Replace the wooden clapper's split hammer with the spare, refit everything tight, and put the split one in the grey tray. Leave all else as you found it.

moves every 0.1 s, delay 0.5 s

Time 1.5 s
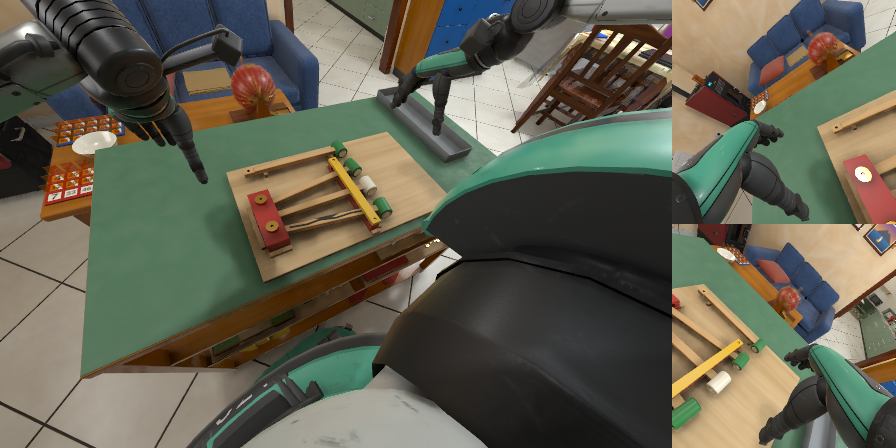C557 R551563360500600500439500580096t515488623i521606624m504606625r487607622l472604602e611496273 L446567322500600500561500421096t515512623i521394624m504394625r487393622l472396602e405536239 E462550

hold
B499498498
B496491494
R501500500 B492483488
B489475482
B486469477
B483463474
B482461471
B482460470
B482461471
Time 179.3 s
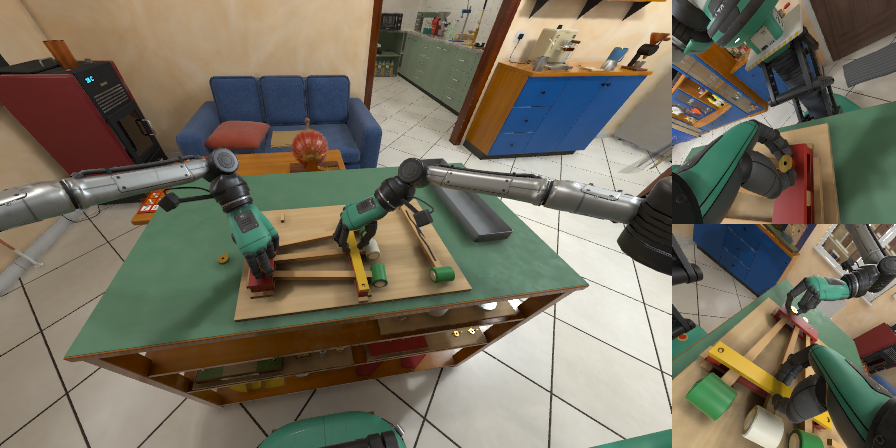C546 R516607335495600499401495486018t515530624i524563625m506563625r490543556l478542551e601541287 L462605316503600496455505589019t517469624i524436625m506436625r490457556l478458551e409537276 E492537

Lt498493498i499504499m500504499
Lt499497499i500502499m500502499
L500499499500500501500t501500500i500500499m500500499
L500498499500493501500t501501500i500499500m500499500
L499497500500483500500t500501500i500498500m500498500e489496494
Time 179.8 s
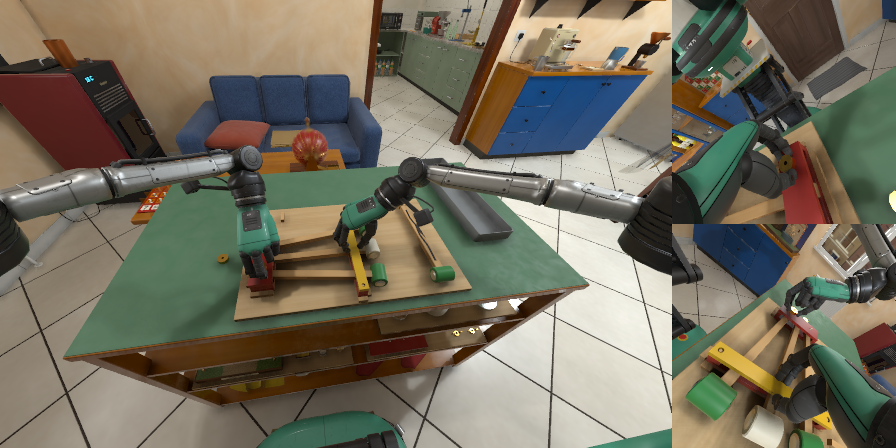C546 R516607335495600499401495486018t515530624i524563625m506563625r490543556l478542551e601540287 L462605316501600495474505596019t516469624i524436625m506436625r490457556l478458551e414536278 E492537

L499497500500468500500t500501500i500498501m500498500
L499497499500452500500t500503500i500496500m500496500
L499498498500443499500t499506500i500495500m500495500r500500503l500501504e455497466
L499498498501440499500r500501503l500501503
L500499499501440499500t499504500i500497500r500502507l501502506e459492456
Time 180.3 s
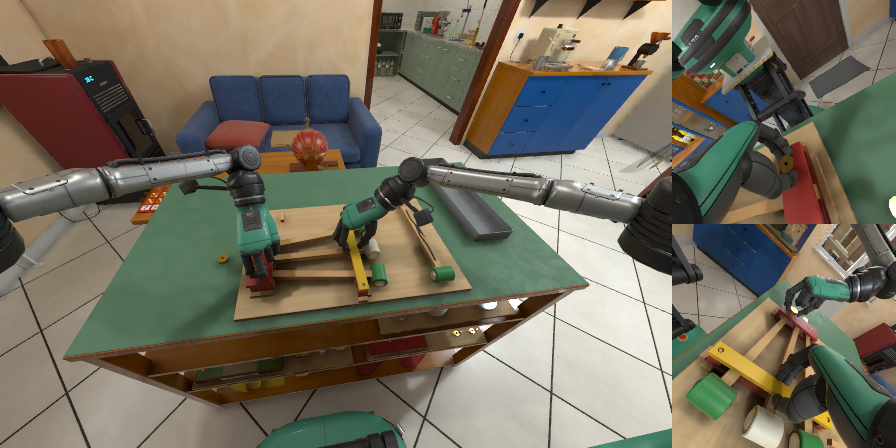C546 R516607335495600499401495486018t515530624i524563625m506563625r490543556l478542551e601541287 L462604316501600496463504593023t517472624i524434625m506434625r490457556l478458551e411536277 E492537

L500499499500440499500r500501504l500501503
L501499499500448498500m501499500r500500504l500500503e475486464
L501499498501459499500r500500502l500500502
L501499499501465500500r500500502e493478485
L502500500501468500500r500500502e499473493
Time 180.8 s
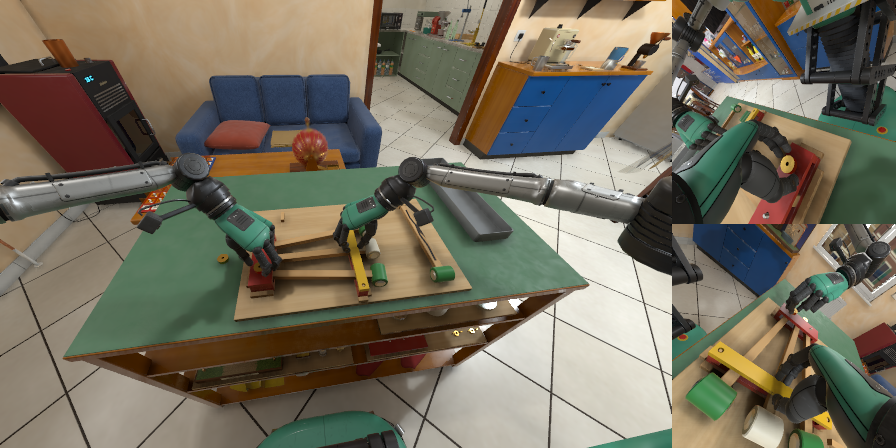C546 R516607335495600499401495486018t515530624i524563625m506563625r490543556l478542551e602541287 L462604316502600498402503522035t516478624i524428625m506428625r490459560l478460555e391533260 E492537

Re500502500 L502499500500471499500l501500501e504470499
L501500499500474499500r500501501
L501499499500475500500r500501501
L501500499499474500500
L501500501499471500500
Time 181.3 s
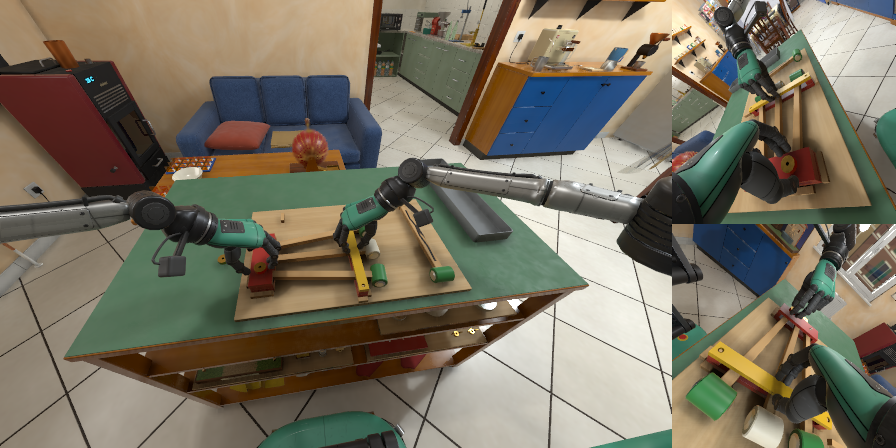C545 R516607335495600499401495486018t515530624i524563625m506563625r490543556l478542551e601541287 L462604315503600502415503448036t515479624i524428625m507427625r490459564l478461558e385523249 E492537

L500500501500463500500
L501499501501455501500e509510519
L501499502501448501500
L502500502500443501500e533504544
L501500502500440500500
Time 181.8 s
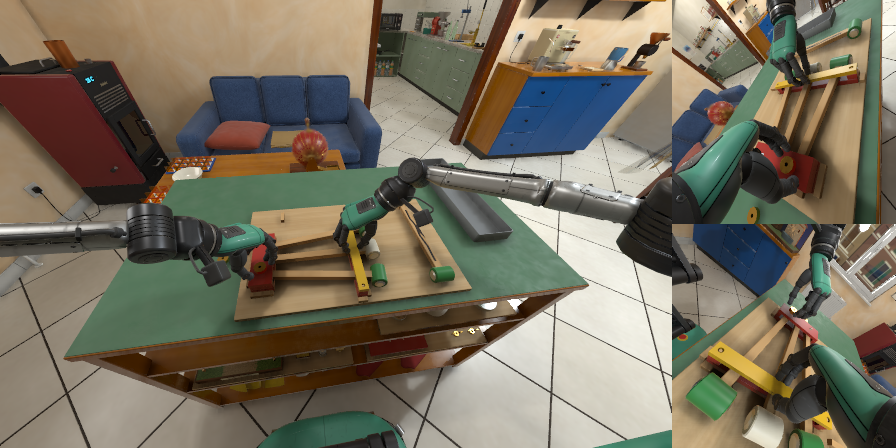C545 R516607335495600499401495486018t515530624i524563625m506563625r490543556l478542551e601541287 L463604315502600502449503414036t515479624i524428625m507427625r490460566l479461559e385521249 E492537

L501500501500440501500e547508545
L500501500499440501500
L500500501498440501500e543511531
L501502501498440501500e545496526
L501503500498441501500e547478521
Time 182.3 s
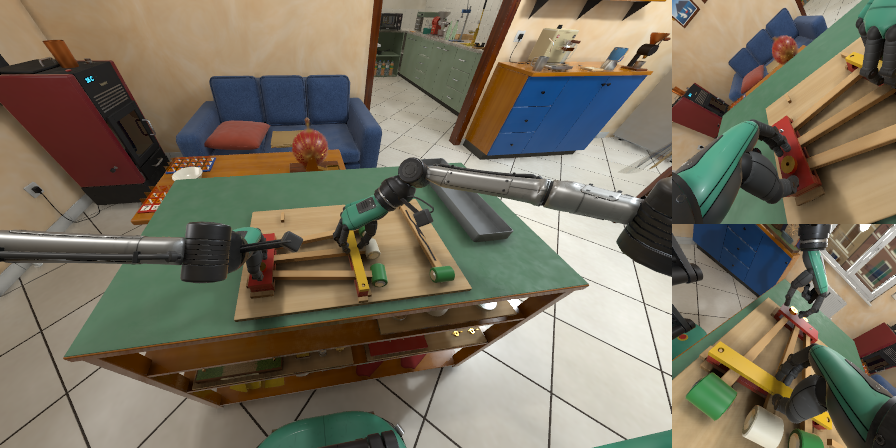C545 R516608335495600499401495486018t515530624i524563625m506563625r490543556l478542551e601541287 L463603316500600503540503408036t515479624i524428625m507427625r490460566l479461559e397526265 E492537

L501502500499451501500e537482514
L501502501499463501500e524488507
L500502500499479500500
hold
hold
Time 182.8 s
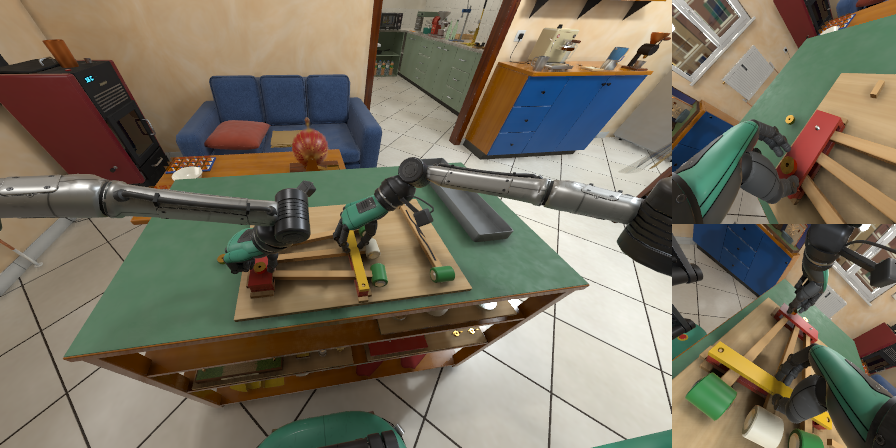C546 R516607335495600499401495486018t515530624i524563625m506563625r490543556l478542551e602541287 L462604316496600500600504491036t515479624i524428625m507427625r490460566l479461559e419525281 E492537

hold
Lt500496500i500504500m500504500
L500500500500499500500t500490500i500509500m500510500
Lt500498500i499500500m500501500
L500500500500501500500t500492498i499503499m499503499r500500499l500500499
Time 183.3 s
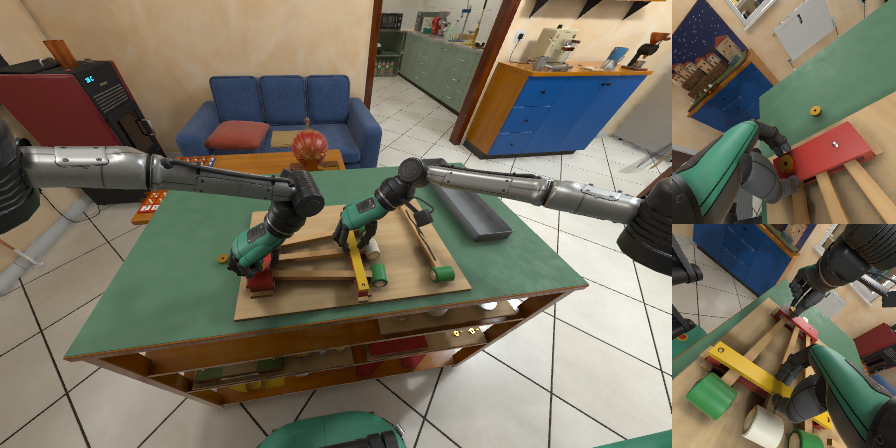C546 R516607335495600499401495486018t515530624i524563625m506563625r490543556l478542551e601541287 L463605316496600498596504526036t515479624i524428625m507427625r490460566l479461559e426523283 E492537

L500500500500504500500t500497500i500504500m500504500r499500500l500501500
L500499500500507500500i500503500m500504500e500494499
L500499500500517500500t500503501i500503501m500499501r500500501l500500501
L501500500500529500500t500496499i500500499m500501499r500499500
L501500499500543500500t500490497i499503499m500505498r500500497l500499498e487485492
L501500499500552500500t501485495i499505498m500507497l501500497
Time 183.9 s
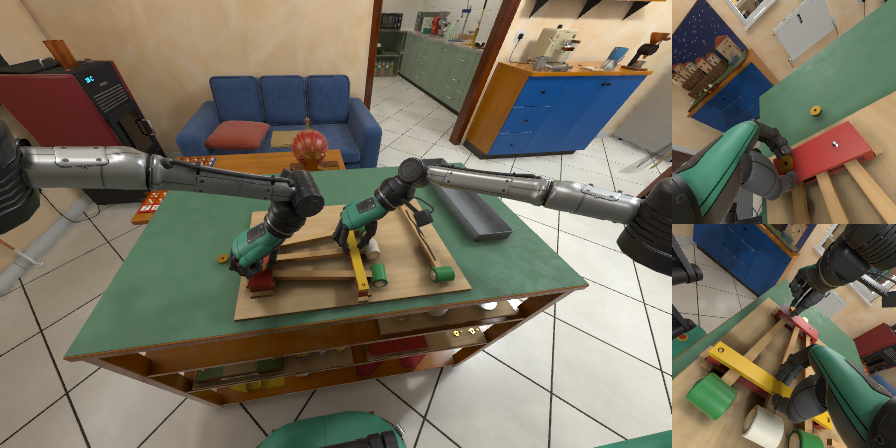C546 R516607335495600499401495486018t515530624i524563625m506563625r490543556l478542551e601541287 L463605316496600499597504524022t515471624i523434625m506434625r490460565l479461559e425523283 E492537

L500499499500557500500t500487496i499506499r500500497l501500497e473480483
Rt502509498i498493497 L500499499500558500500t500487496i500507498m499508497r500500497l501499498
L500499498500558500500r500500497l501500498e452499471
Re500501500 L500499498500558499500t499487496i499506498r500500497l500500498e440519462
L499500499500558499500m500507498r500500497l500500498e439529454
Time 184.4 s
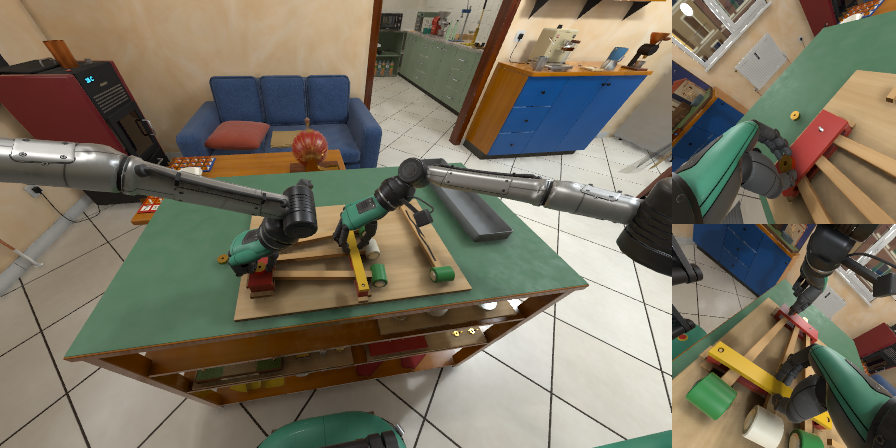C545 R516607335495600499401495486018t515530624i524563625m506563625r490543556l478542551e601541287 L463605316496600501590504456019t516469624i523436625m506435625r490460563l479461557e420517279 E492537

Re500498500 L499499499501558499500
L499499499501555499500r500499498l500499498e465506458
L499500499500551499500
L499500500501541498500e494485485
L500499501501528498500m500508497r500499499l500499498
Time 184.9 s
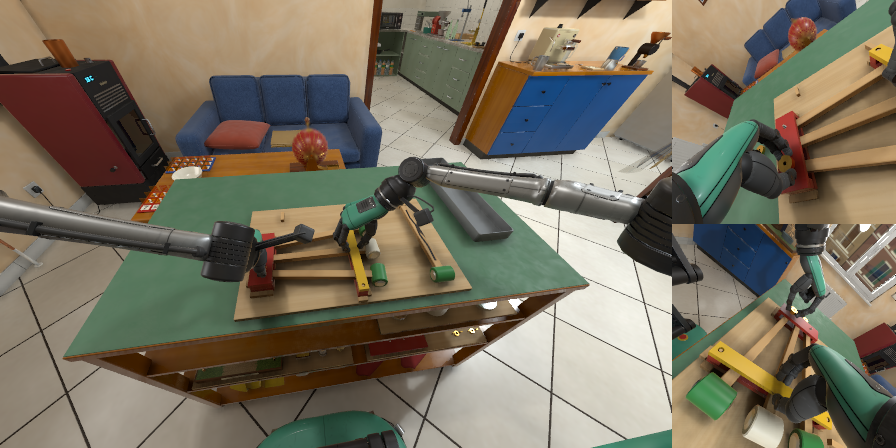C546 R516607335495600499401495486018t515530624i523563625m506563625r490543556l478542551e602541287 L463605315499600502516502401018t516469624i523437625m506435625r490460560l479460554e396518263 E492537

L500499501500520499500
L500500501500518500500t500490497i500504499m500506497r500499499e511480506
L500499501500517500500t500491498i500503500m500506498r500499499e507490504
L500499502500517500500t500492498i500502500m500505499
L500500501500518500500t500489497i499503499m500505498r499499499e485531494
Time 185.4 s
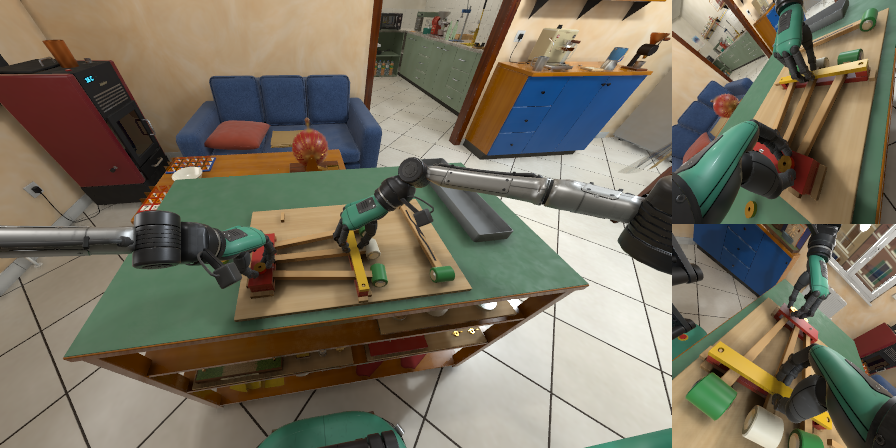C545 R516608335495600499401495486018t515530624i523563625m506563625r490543556l478542551e601541287 L463606315502600503440503420018t515469624i523437624m506435625r490459557l478459552e388515251 E492537

Rt500509498i499494498 L499500501500524500500t499489497i500502499e482550492
L498500500500531500500t499487496i500502499e488551497
L498500500500535499500t499485496i500504499m500506498e498543505
L499500501500542500500
L499500501500551500500i499506499m500508498
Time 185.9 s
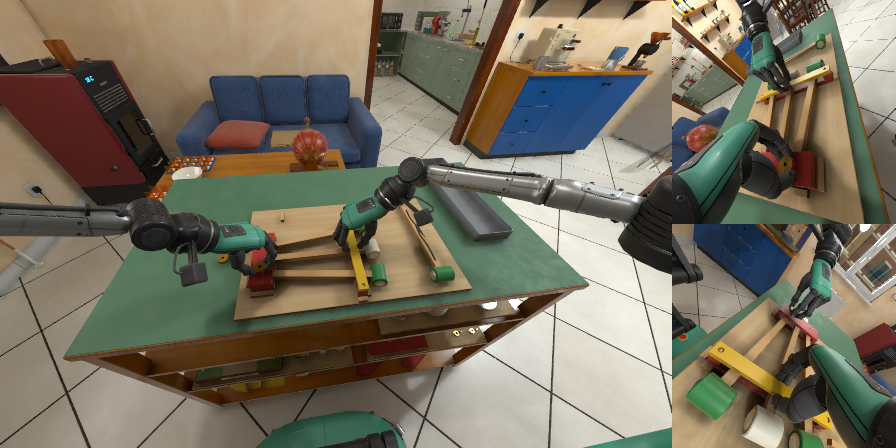C546 R516607335495600499401495486018t515530624i523563625m506563625r490543556l478542551e601540287 L463605315503600501416503447019t516470624i523438625m506436625r490458556l478458551e388515252 E492537

L500500502500557500500m500508497
L500501502499559500500e538510542
L500500502499559501500
L501500501500559501500e546502537
L501500501500550501500e541496529
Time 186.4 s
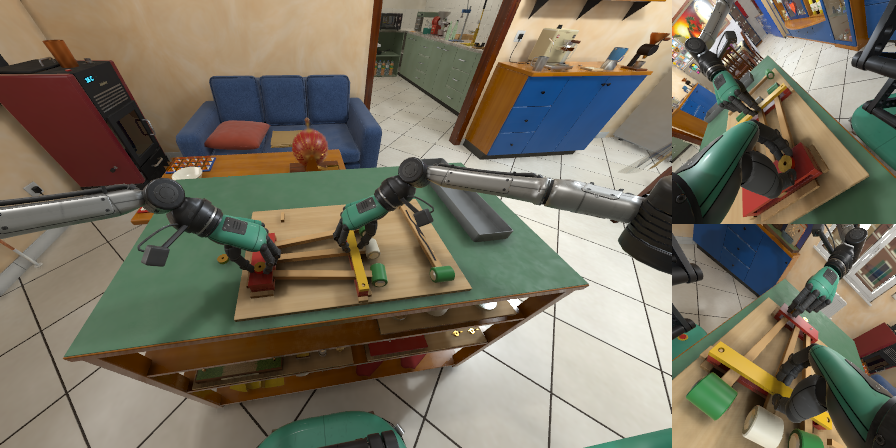C545 R516607335495600499401495486018t515530624i523563625m506563625r490543556l478542551e601540287 L462605315504600500401504510018t516469624i524437625m506435625r489457556l478458550e389534257 E492537

L501500501499538501500
L501500500499523502500
hold
hold
L500499500500502501500t498487496i499505498m500506498
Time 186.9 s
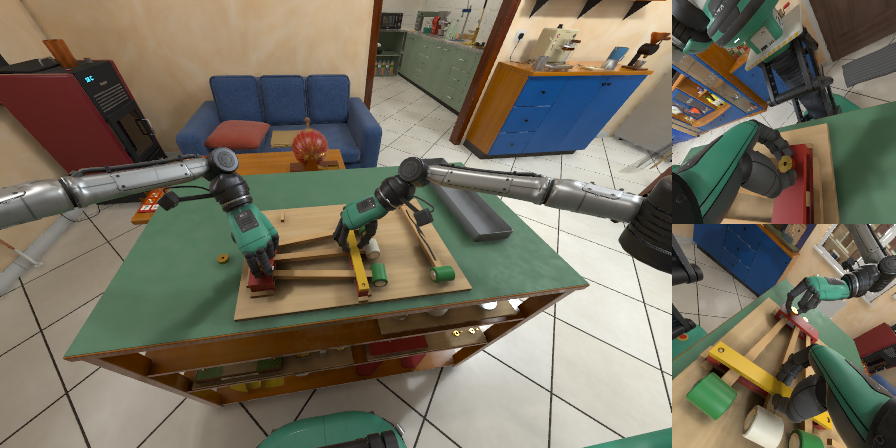C546 R516607335495600499401495486018t515530624i523563625m506563625r490543556l478542551e601540287 L462605316503600496456505590018t516470624i524437625m506436625r489457556l478458550e409537276 E492537

L500499500500501501500t499494498i500502499m500503499
L500498500500492501500t500501500i500499500m500500499e495495497
L500497500500479501500t500501500m500499500
L500496500501461500500t500501500i500498500m500498500
L499497499501447500500t500502500i500498500m500498500e457499470
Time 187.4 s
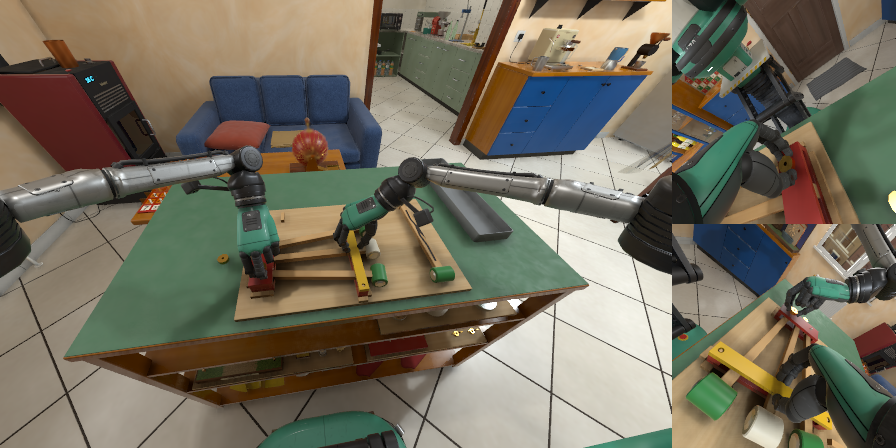C546 R516607335495600499401495486018t515530624i523563625m506563625r490543556l478542551e601540287 L462605316501600495475505597018t516470624i524437625m506436625r489457556l478458550e414536279 E492537

L498498498500440499500t500504500i500496500m500496500
L499499498500438499500t500508500i500493500m500494500r500500503l500501504e455493457
L499499499500438499500t499506500r500501504l500501503
L500499499500441499500t499503500r500502507l501502505e469487459
L500500499500451499500r500501504l501501502
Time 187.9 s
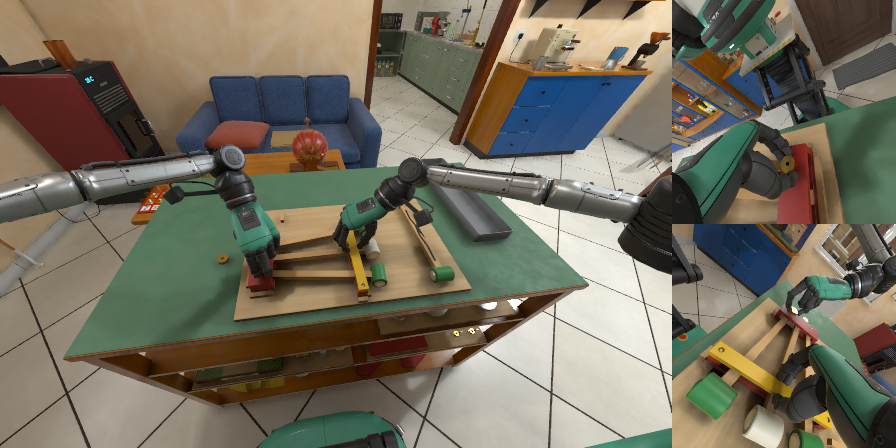C546 R516607335495600499401495486018t515531624i523563625m506564625r490543556l478542551e601540287 L462604316502600497431503573024t516472624i524434625m506433625r489457556l478458550e403535272 E492537

L501499499501462499500r500499503l501502503e489482480
L501500499500468500500r500500502l501501503
L501500499500469500500r500500502
L501500499500471500500e499487495
L502499499500472499500r500500501l500500501e497503494
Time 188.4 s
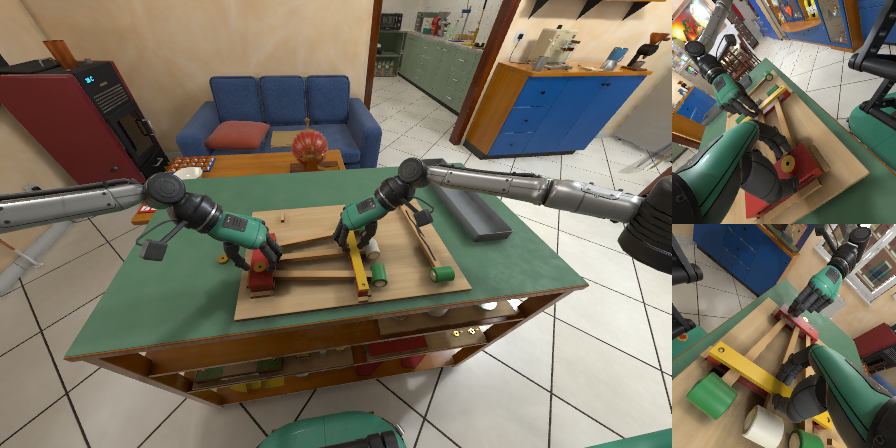C545 R516608335495600499401495486018t515530624i523563625m506564625r490543556l478542551e601540287 L462604316504600500405503470037t515479624i524427625m506427625r490459562l478460556e386530252 E492537

L501500499500472500500r500501501e494517494
L500500500500471500500e495522496
L500502500500463501500r500501501l500499501e500528504
L500497503500454501500
L501500502500446500500
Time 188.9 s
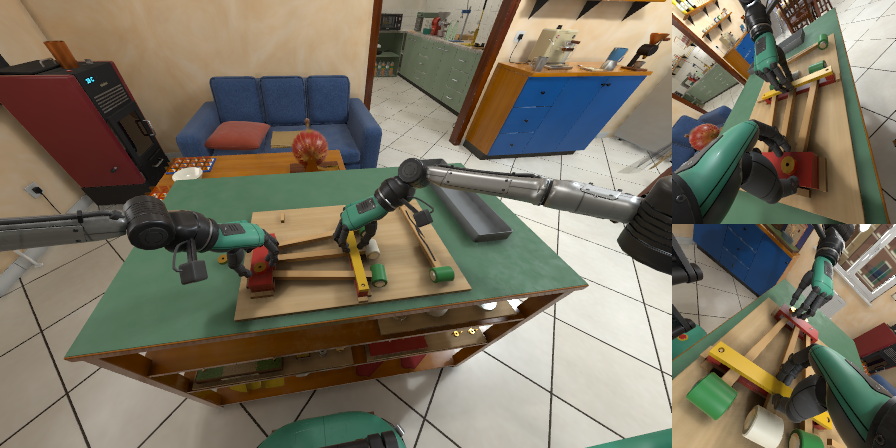C545 R516608335495600499401495486018t515531624i523563625m506564625r490543556l478542551e601541287 L463604315503600502429503429037t515479624i524427625m506427625r490459565l479461559e384525248 E492537

Rt499509498i500495499 L502500502500442501500e530508545
L502500502500440501500
L501500502500439502500e546511548
L500501501499439502500e547508542
L501501500499439501500e550491538
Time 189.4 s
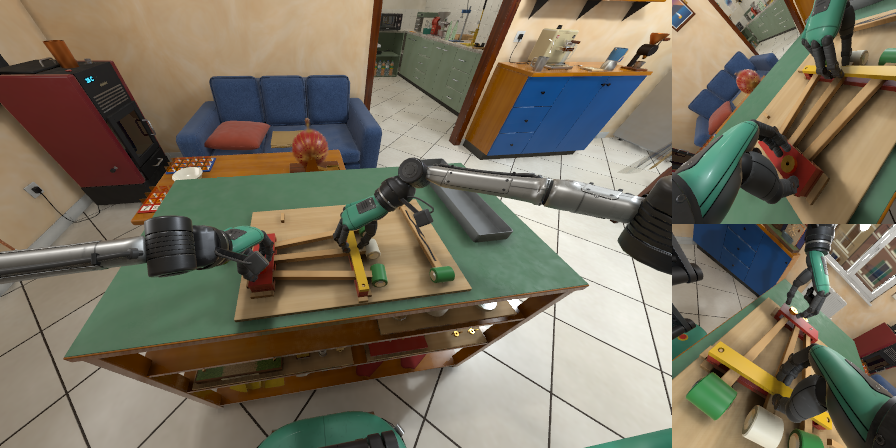C545 R516607335495600499401495486018t514530624i523563625m506563625r490543556l478542551e601540287 L463603316501600503506503400037t515479624i524427625m506427625r490460566l478461560e386535253 E492537

L501502500499439501500e550475532
L500502501498439502500e548468525
L499502501498446501500e541472517
L500503500499459501500e534471510
L500501501499475500500e527467504
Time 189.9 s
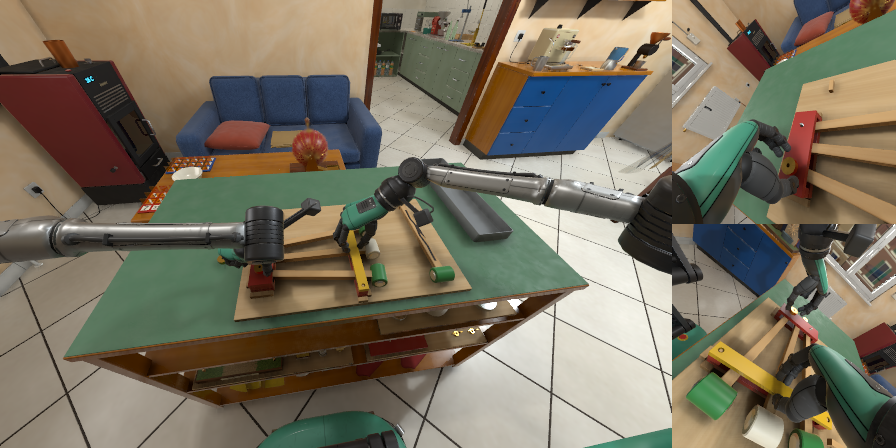C546 R516607335495600499401495486018t514530624i523563625m506564625r490543556l478542551e601540287 L463603316498600502586503450037t515479624i524427625m506427625r490460566l478461560e408537275 E492537

L500500501499489500500
L500499501
Le502497500
L499500500500500499500
hold
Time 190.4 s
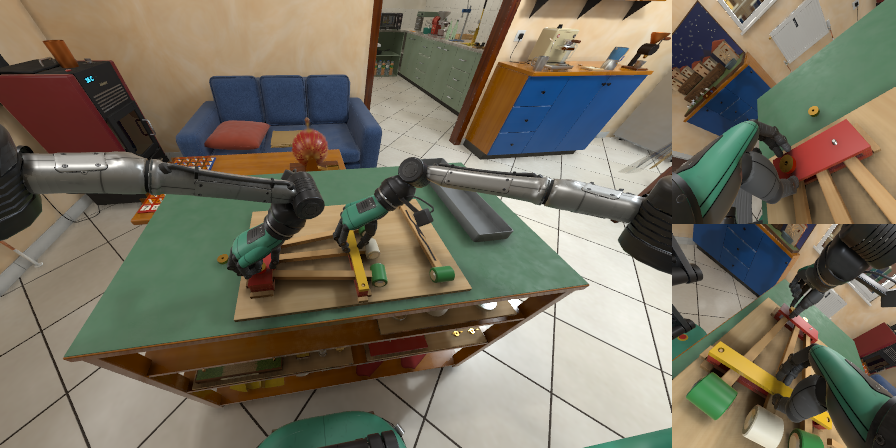C546 R516607335495600499401495486018t514531624i524563625m506564625r490543556l478542551e601540287 L463605316496600498595505529037t515479624i524427625m506427625r490460566l478461560e427521283 E492537

hold
Lt500494500i500505500m500505500
Lt500489500i500511500m500511500
Lt500496500i499501500m500501500
L500500501500501500500t501491498i499504499m500504499r500499498l501500498
